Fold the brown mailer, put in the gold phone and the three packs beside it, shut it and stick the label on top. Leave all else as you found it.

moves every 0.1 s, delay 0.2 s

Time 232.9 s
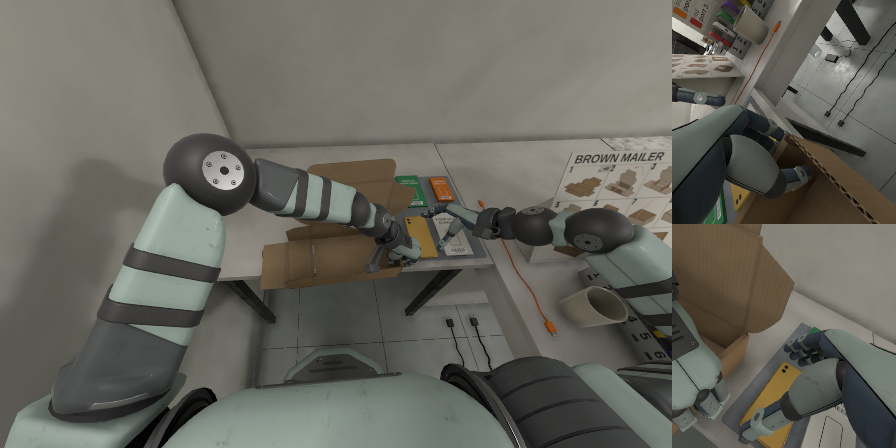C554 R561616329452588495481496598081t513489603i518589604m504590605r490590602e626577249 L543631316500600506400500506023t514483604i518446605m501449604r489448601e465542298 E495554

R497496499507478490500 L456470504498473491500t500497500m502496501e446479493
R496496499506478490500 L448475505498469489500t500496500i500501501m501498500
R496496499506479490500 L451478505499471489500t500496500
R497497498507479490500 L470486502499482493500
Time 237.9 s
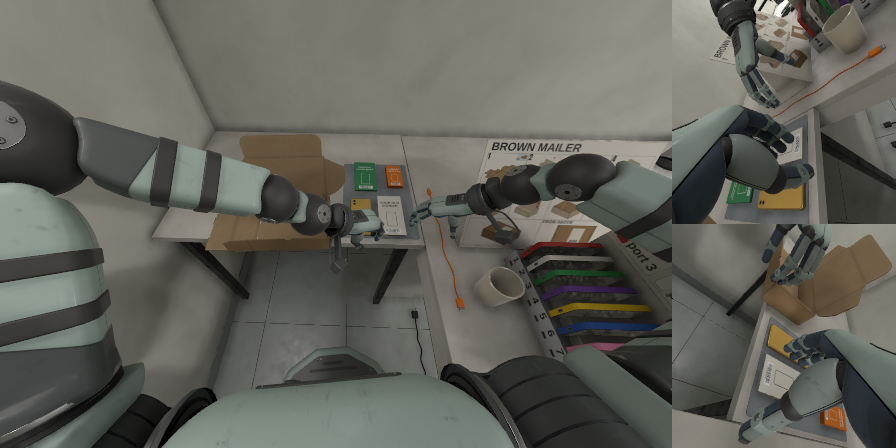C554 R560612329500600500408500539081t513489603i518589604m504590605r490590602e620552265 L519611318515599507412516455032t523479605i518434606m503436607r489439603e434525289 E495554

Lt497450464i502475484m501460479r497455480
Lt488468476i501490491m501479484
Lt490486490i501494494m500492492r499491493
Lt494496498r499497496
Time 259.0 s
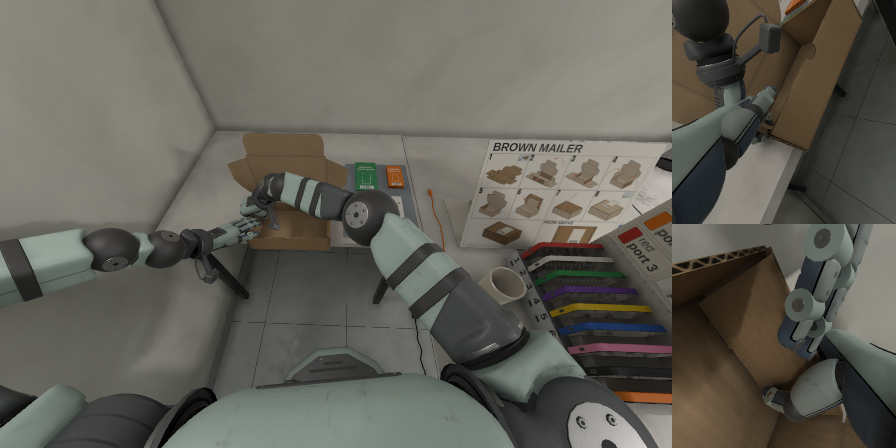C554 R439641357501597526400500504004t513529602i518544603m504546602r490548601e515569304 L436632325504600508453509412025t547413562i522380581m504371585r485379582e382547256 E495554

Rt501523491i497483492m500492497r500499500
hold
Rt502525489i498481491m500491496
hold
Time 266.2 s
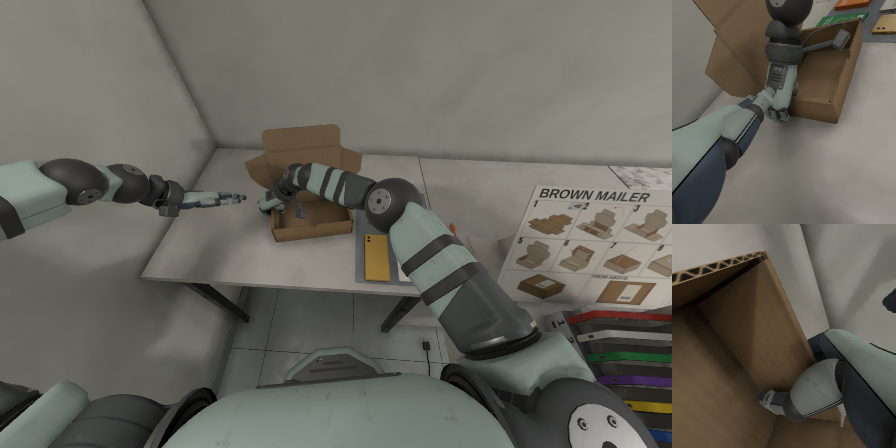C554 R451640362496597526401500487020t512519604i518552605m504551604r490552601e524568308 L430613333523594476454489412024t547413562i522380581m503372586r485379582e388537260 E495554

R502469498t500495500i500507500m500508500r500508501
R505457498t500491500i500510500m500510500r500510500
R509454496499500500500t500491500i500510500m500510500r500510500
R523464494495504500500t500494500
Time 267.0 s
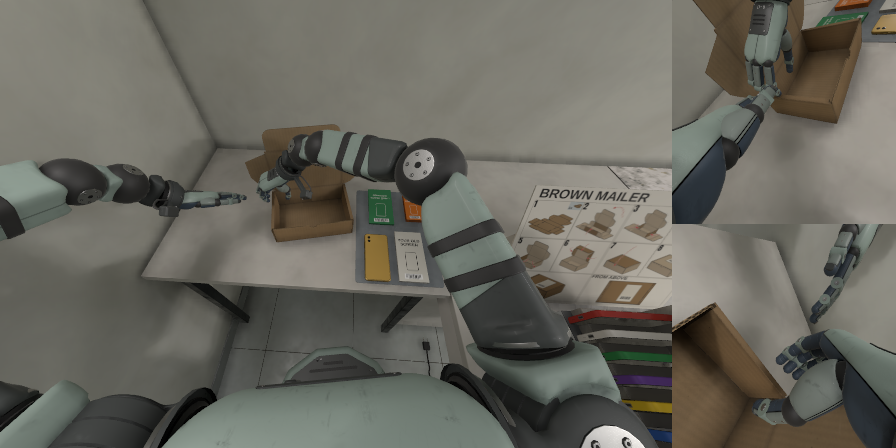C554 R460620360498598519400500493045t512510604i518567605m503567605r490568602e536549309 L430613333523594476454489412024t547413562i522380581m503372586r485379582e389537261 E495554

R544496489489507500500e537495500
R527498492493505500500
R510499496
hold
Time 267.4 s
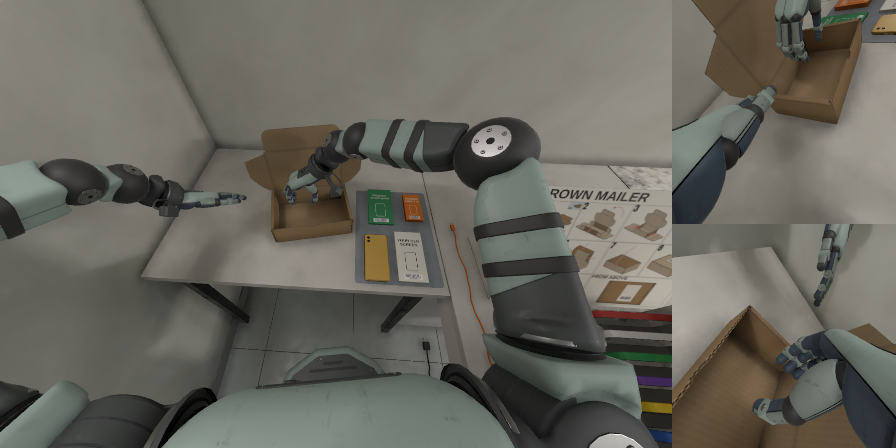C554 R479617355499600503400499505044t512511604i518567605m503567605r490568602e554544309 L429613333523594476454489412024t547413562i522380581m503372586r485379582e388537260 E495554

hold
hold
hold
R502499499
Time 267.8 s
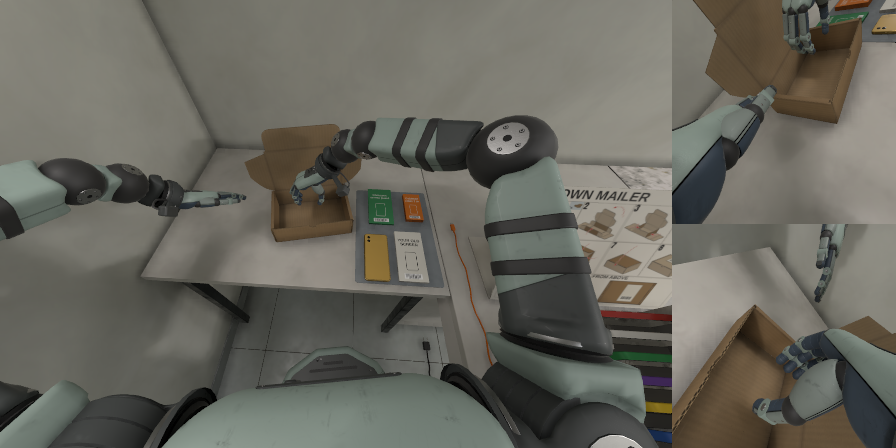C554 R482617354500600500400500507044t512511604i518567605m503567605r490568602e556543309 L429613333523594476454489412024t547413562i522380581m503372586r485379582e388537260 E495554

R503500499
R503500499
hold
hold
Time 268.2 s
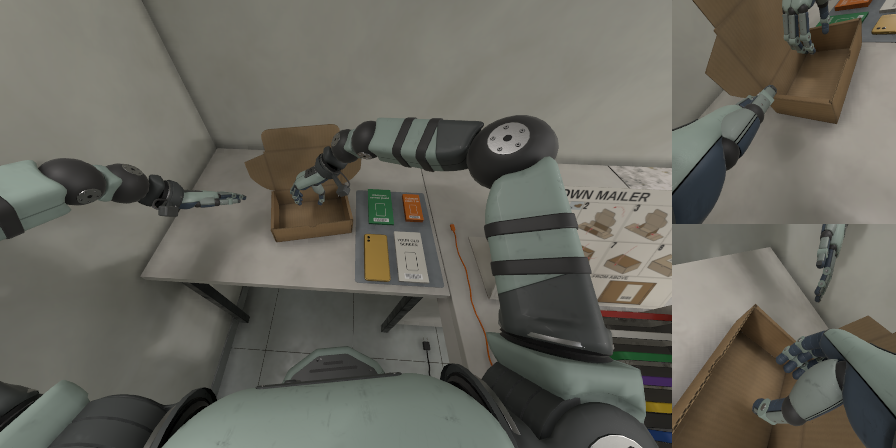C554 R482617354500600500400500507044t512511604i518567605m503567605r490568602e556543309 L429613333523594476454489412024t547413562i522380581m503372586r485379582e388537260 E495554

hold
Rt500495501i500507500m500503500r500501500
Rt500481499i500521496m500515498r500508500
Rt498469494i500532491m500527495r500523496
Rt500468487i500531488m500533490r500532491
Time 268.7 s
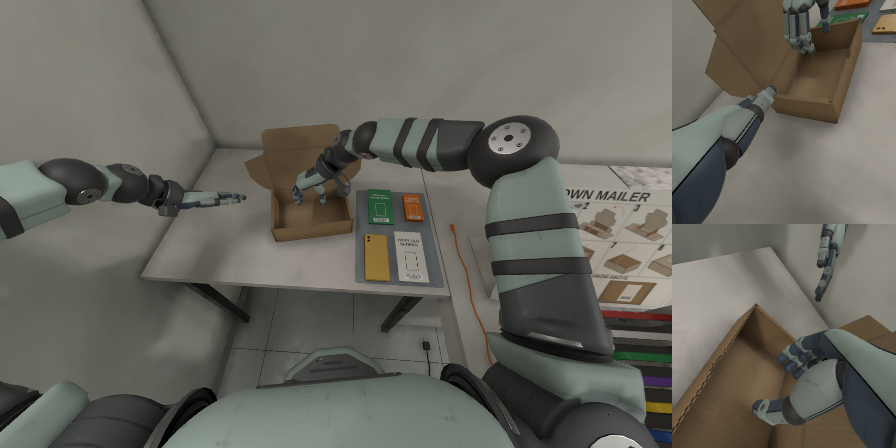C554 R482617354500600500400500507050t512508605i518572605m503569605r490569602e556543309 L429613333523594476454489412024t547413562i522380581m503372586r485379582e388537260 E495554

Rt500475485i500522488m500528487r500531487
Rt501486489i500512492r500521490
Rm500508495r500511493
Ri500502498m500503498r500505497
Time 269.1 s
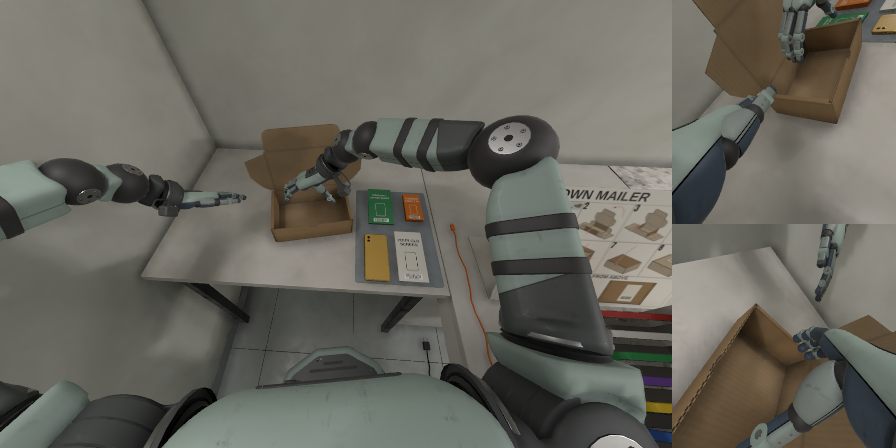C554 R482617354500600500400500507081t512472593i518606593m503605594r490603592e556543309 L429613333523594476454489412024t547413562i522380581m503372586r485379582e388537260 E495554

R505500498t501502501i500497502m500499501r500498502
R521503491t500505504i500494505m500495504r500493506
R540506483t500509507i500491507m500492507r500490508
R555508477500500500500t500510508i500489508m500490508r500489508
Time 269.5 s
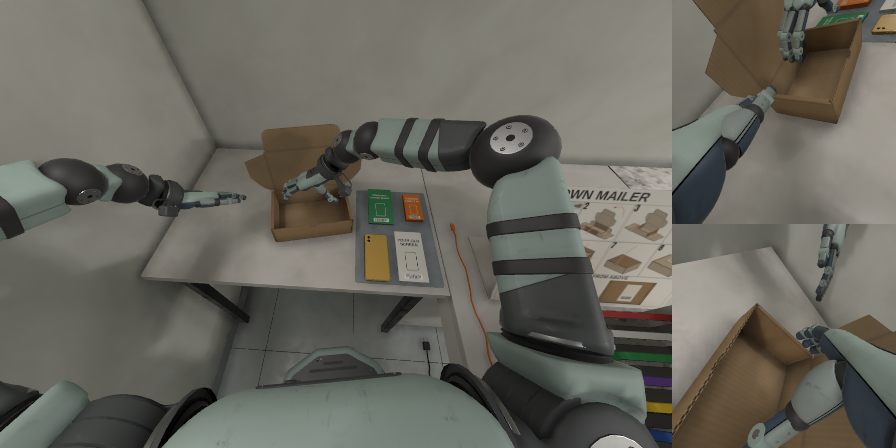C554 R484618354500600500400500506081t513470590i518608591m503609592r490609590e557543309 L429613333523594476454489412024t547413562i522380581m503372586r485379582e388537260 E495554

R561510473t500508506i500493505m500489508r500494504
R563511472t500505503i500495503m500495503r500494503e553499481
R562511472t500505502i500496502m500496502e551502477
R561511473t500502501i500495502m500497501e548503473
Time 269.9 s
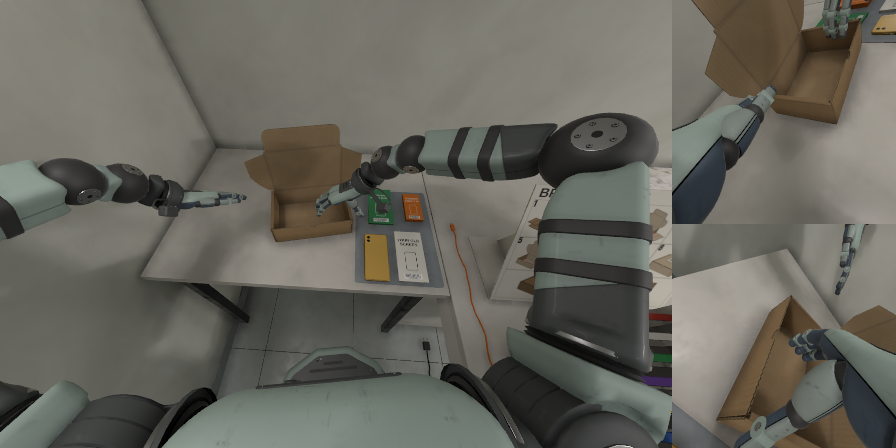C554 R506622344499600501400499506081t513480599i518598599m503597601r490598598e575540304 L429613333523594476454489412024t547413562i522380581m503372586r485379582e388537260 E495554

R562511473t500495497i500499500m500499501e545504470
R563510473t500498499i500500501m500499501e543506467
R562510473t500502501i500501500e540509464
R554510476t500510504i500496502m500497501e532510467
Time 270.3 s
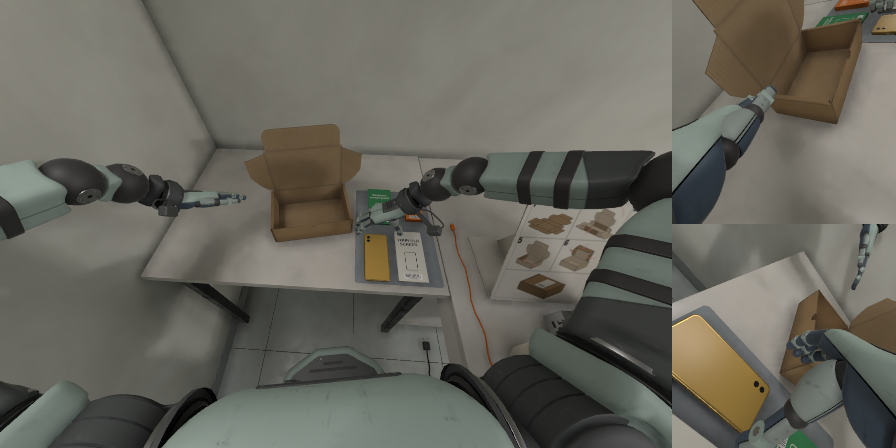C554 R533627333499600501400499507081t513481599i518594601m503595602r490595599e597541292 L429613333523594476454489412024t547413562i522380581m503372586r485379582e388537260 E495554

R543508481t500499499i500499500m500500499e524509472
R524504489t501500500m500501500
R508501496t500498499
Rt500501501
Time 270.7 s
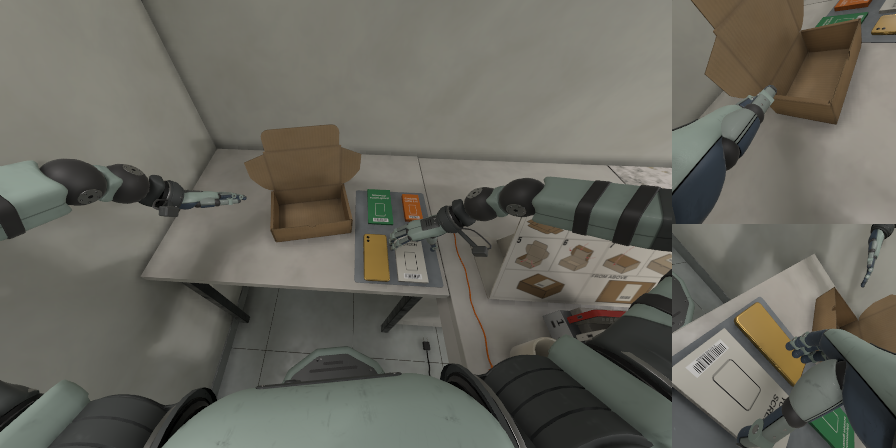C554 R553630324499600501400499507081t513484600i518593602m503594603r490595599e612545277 L429613333523594476454489412024t547413562i522380581m503372586r485379582e387537261 E495554

hold
hold
hold
hold
hold
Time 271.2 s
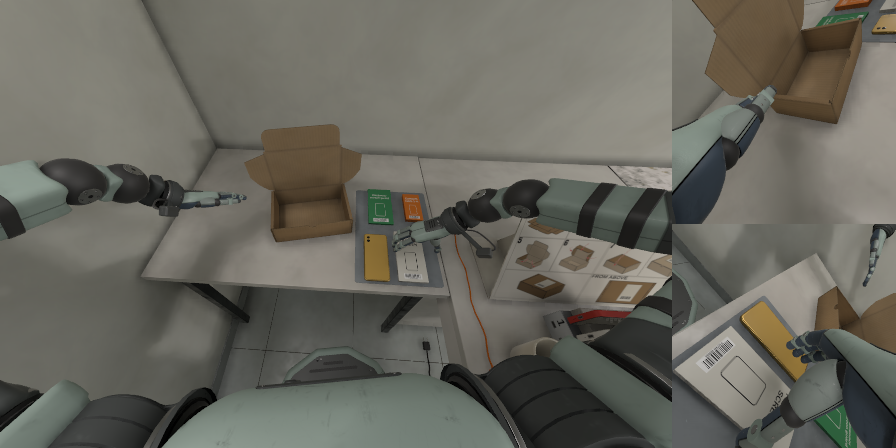C554 R554631324500600500400500506081t513484601i518594601m503595603r490595599e613545276 L429613333523594476454489412024t547413562i522380581m503372586r485379582e388537261 E495554

hold
R501510499
R503521499
R503525500
R501522499
R500517499
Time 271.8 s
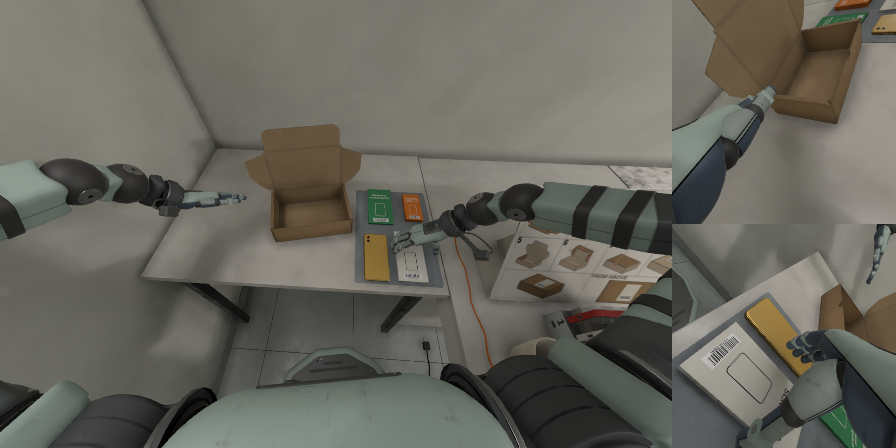C554 R555635324500600500400500506081t513484601i518594601m503595603r490595599e613547278 L429613333523594476454489412024t547413562i522380581m503372586r485379582e388537261 E495554

R500512499
R500506499
hold
hold
